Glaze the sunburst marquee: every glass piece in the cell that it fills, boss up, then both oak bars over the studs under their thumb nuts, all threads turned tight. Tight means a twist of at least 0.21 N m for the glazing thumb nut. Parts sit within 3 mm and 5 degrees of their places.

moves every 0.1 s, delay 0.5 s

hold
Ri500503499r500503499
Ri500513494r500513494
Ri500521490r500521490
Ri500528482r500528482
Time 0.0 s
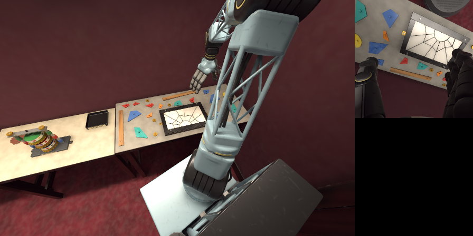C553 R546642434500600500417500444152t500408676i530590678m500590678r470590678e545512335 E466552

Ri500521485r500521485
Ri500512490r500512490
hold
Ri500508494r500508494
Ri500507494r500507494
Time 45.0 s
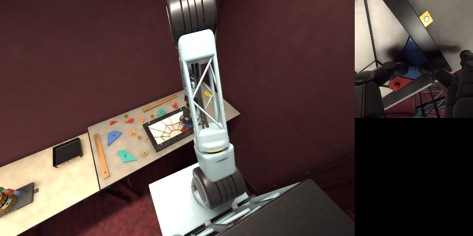C552 R525706400503600501599498483021t500476657i530610668m500521660r470611668e509530357 E476552

R513489551499510500500i500502499r500505495
R514492554499511500500t500502500r500505496
R514495554500511500500
R515497554500511499500r500505496
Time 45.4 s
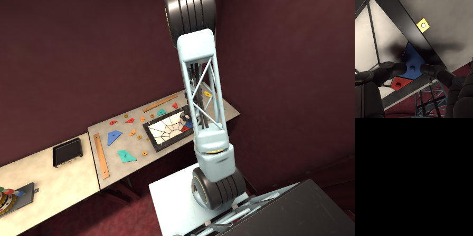C552 R526701407503600501598498478023t500474658i530623658m500521660r470619662e508529355 E476552

R515499555501511499500r500502498
R513501555501511500500
R514503554500511500500
R515505554500511500500r500502498
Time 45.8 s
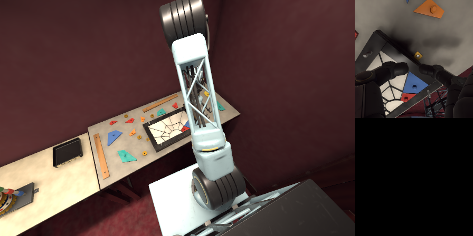C552 R532697430503600499593497463019t500477658i530625657m500520660r470623659e505537363 E476552

R514509552501510500500
R513512547501509500500
R509515534501507500500
R505516521501504500500
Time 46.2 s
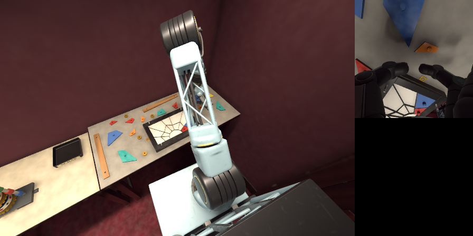C552 R538697454503600498585496447019t500478658i530625657m500520660r470623659e504550376 E476552

R502509509502502500500
hold
R500500499
hold
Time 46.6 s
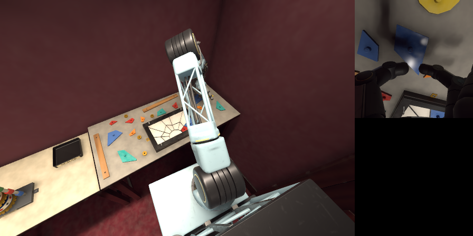C552 R544703473503600497577495436019t500478658i530625657m500520660r470622659e507566387 E476552

hold
hold
R502506500
R503513500
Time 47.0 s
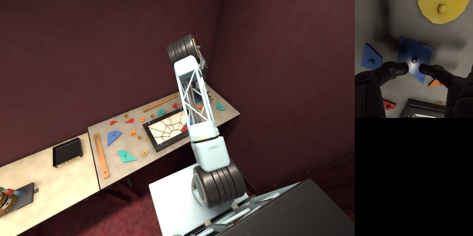C552 R544705476503600498575496435019t500478658i530625657m500520660r470622659e508569389 E476552

R503516500
R501513500
R500508500
R500505500
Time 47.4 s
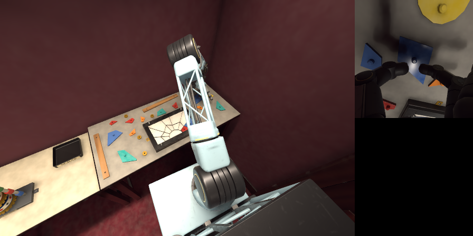C552 R544706476503600498576497435019t500478658i530625657m500520660r470622659e508569390 E476552

hold
hold
hold
Rt500501500m500499500r500502498
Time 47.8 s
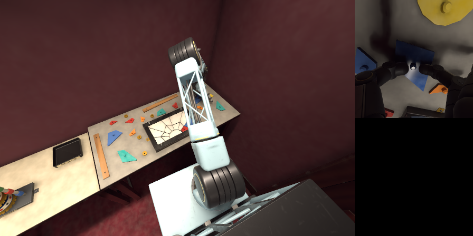C552 R545712476503600498576496435019t500478658i530625657m500520660r470622659e509573391 E476552

R499500499t500505500m500495500
hold
Rm500495500
Rt500503500m500495500
Rt500500499m500497498
Rt500506496i500496504m500489493r500499500
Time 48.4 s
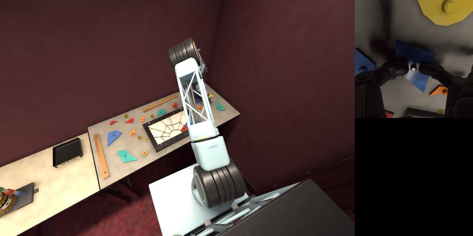C552 R545712476503600498576497435017t500479658i530625657m500519660r470622659e509573391 E476552

R500501500t500511493i500493506m500481488r500496503
Rt500513492i500493506m500479487r500493506
R500498499500499500500t500513493i500492506r500494505
R497490496500495500500i500492506m500479488r500495503
R493481491500488500500t500514493i500492506r500496503
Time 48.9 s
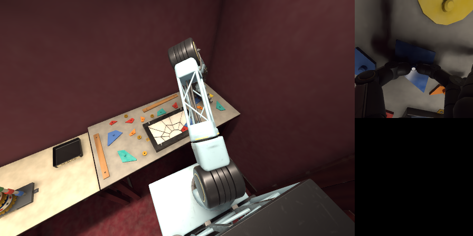C552 R545712476503600498576497435009t500482657i530624657m500514659r470621660e509573391 E476552

R485476481500475500500t500514492i500492505r500497502
R479476471500463500500i500492505
R475479467500457499500i500493504m500478487
R474482467499455499500i500492504m500478486
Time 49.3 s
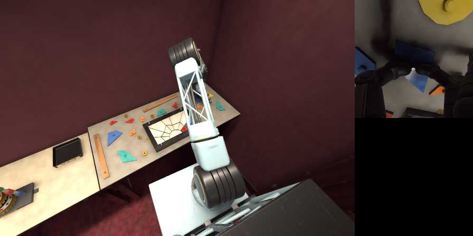C552 R544711475503600498578496437007t500483657i530615665m500513659r470611668e508571390 E476552

R473486467499455500500i500493504r500499501
R474489467499455500500i500494503
R475490466499456500500i500494503
R474492466499456500500i500496502r500500499
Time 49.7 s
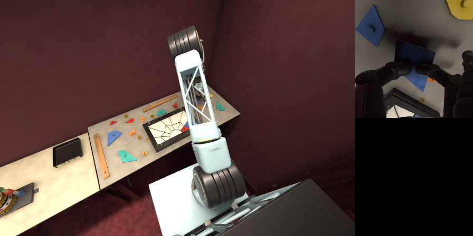C552 R536701464504600501598496482007t500483657i530606671m500513660r470608670e508555381 E476552

R474494467500456500500
R475495467500455500500e518480483
R475496467499455500500
R475498467499456500500
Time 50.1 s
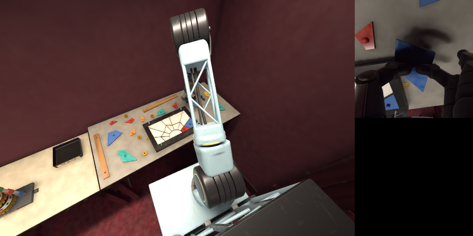C552 R525696450503600503587495549006t500483657i530598675m500513660r470606671e512541370 E476552

R474501467499456501500
R474503467499456501500
R476507468499456500500
R477512470499459500500
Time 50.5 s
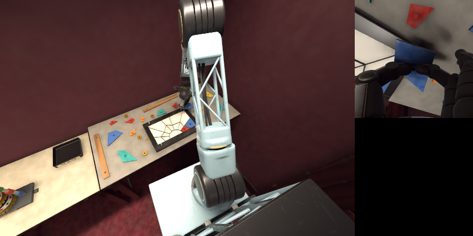C552 R513694435501600505536495593006t500483657i530596676m500513660r470602674e518532362 E476552

R482517478499470500500
R491519487499483500500
R496512494499493501500
hold
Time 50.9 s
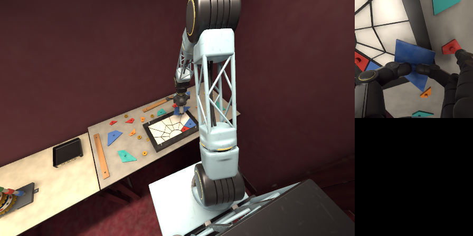C552 R502696421498600505469495595006t500483657i530596676m500513660r470602674e523529358 E476552

R501499500500500500500
hold
hold
R499502500501500500500
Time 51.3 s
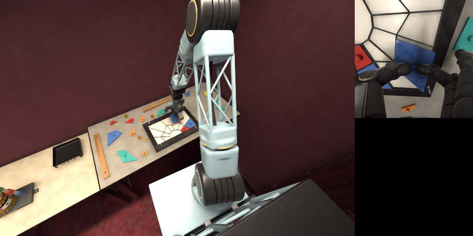C552 R497703414497600503441496581006t500483657i530596676m500513660r470602674e524531362 E476552

R499504500502499500500
R499505500
R500504500
R500504500501500500500
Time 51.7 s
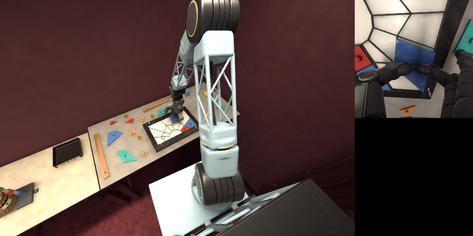C552 R497703414497600503441496581006t500483657i530596676m500513660r470602674e524532362 E476552

R500504500
R500502500
R500501500
hold
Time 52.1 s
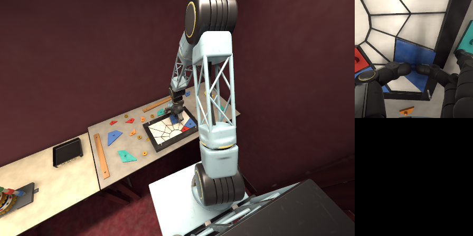C552 R496705414496600505440494580006t500483658i530596676m500513660r470602674e522532363 E476552

hold
Rt500507496m500488494r500503498
Rt500500501m500499500r500501500
Rt500499500m500501500
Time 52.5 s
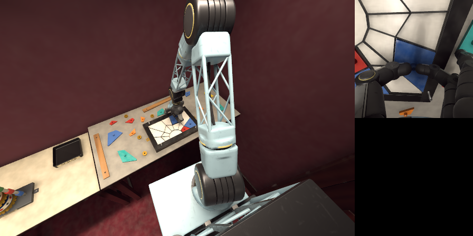C552 R496706414497600505440494580006t500483657i530596676m500513660r470602674e521533363 E476552

Rt500499500
Rt500499500m500501500
Rt500498500i500502499m500501500
Rt500495500i500507497m500506500r500505497
R500501500t500494500i500517490m500506500r500513491
Ri500517490r500511493
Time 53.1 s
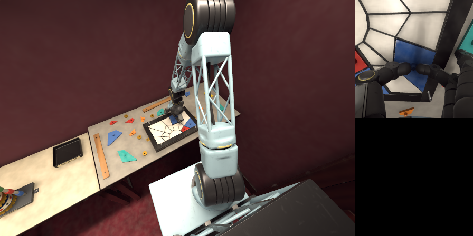C552 R496706414497600505440494580009t500482658i530596676m500515660r470602674e521533363 E476552

Ri500515490m500502500r500514489
R500495502500502500500i500514490r500510492
R500487507500506500500i500511491m500499500r500511491
R499481520499516500500t500501501
R498481536499530500500
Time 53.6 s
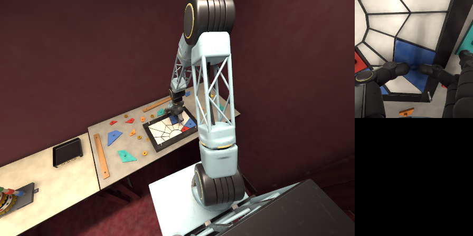C552 R496706414497600505440494580019t500478657i530609669m500520660r470611668e521533363 E476552

R498486548498540499500i500502498
R498493553498543500500t500501500
R498501553499543500500
R499510552499542500500
